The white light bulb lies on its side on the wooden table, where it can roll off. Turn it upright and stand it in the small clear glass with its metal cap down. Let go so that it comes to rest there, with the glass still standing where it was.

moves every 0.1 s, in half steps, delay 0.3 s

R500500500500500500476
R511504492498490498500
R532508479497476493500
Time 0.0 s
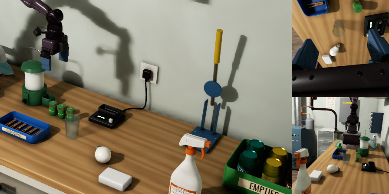C528 R434693676500600500547500588094e369620705

R553518462494460487500
R569530446491448482500
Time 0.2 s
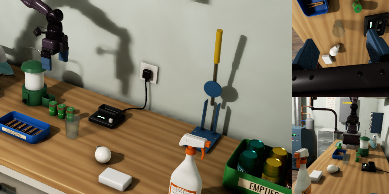C528 R435693676501600500545500589070e370621704

R575540439487440480500
R573548435481438477500
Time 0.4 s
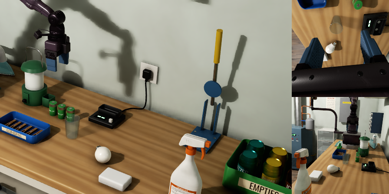C528 R441695672505600498532500595070e373624701

R569550434478440474500
R565552434476442476500
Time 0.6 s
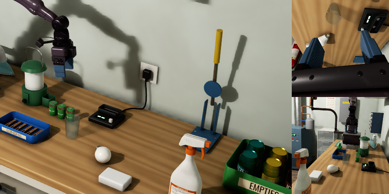C528 R449699665513599496511503599070e377629697

R562554431472444475500
R556554430465444476500
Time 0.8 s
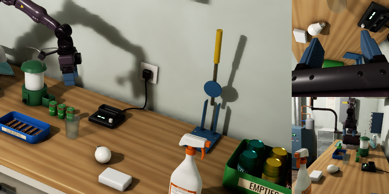C528 R456705658523597492489511599070e380634692

R550552431461446478500
R543550432459450477500
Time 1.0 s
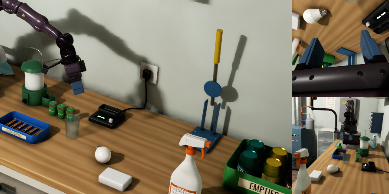C528 R463711651533594489470522593070e382641687

R537550431455454479500
R531548432450456482500
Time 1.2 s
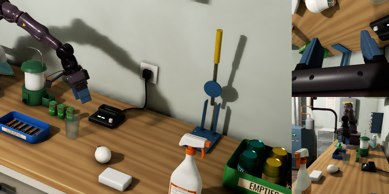C528 R468716644543589484455537581070e384647682

R527546435446460485500
R520544436443462487500
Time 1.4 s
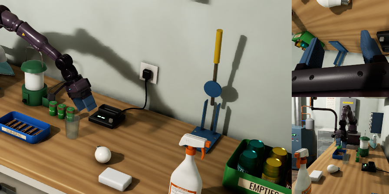C528 R472721636553582478446552566070e384653678

R514540441441466490500
R509538443438470492500
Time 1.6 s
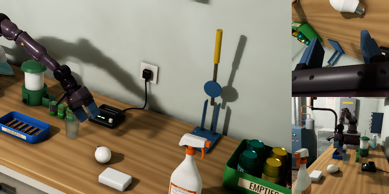C528 R475726629561574472440566545070e384660675

R508534451438474496500
R503534456437478500500
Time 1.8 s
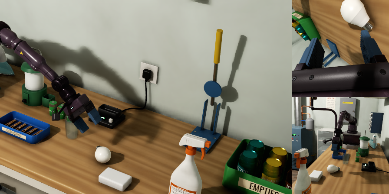C528 R476731623567565465438576522070e384666672

R503528466439480504500
R506522477440482507500
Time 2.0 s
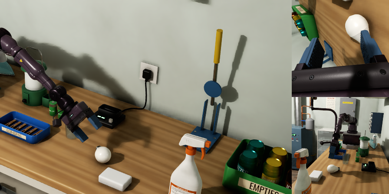C528 R477735617572555458439579498070e386672672

R510512489450484506500
R510506500465488506500
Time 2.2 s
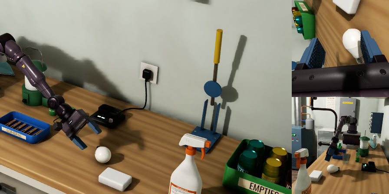C528 R477738613575546452438575476070e390677676

R508502501479494505500
hold
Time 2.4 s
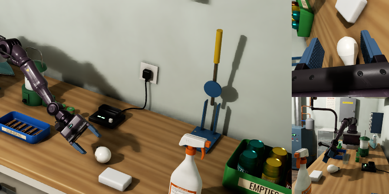C528 R478740612577539449438567459070e393682680

R500500500498500500500
R500500500
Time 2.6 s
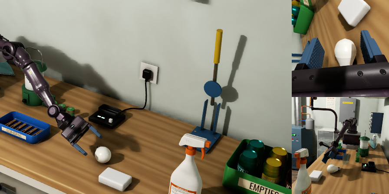C528 R479740612577536448438562451070e394685682

R500500500500500500497
R502504502
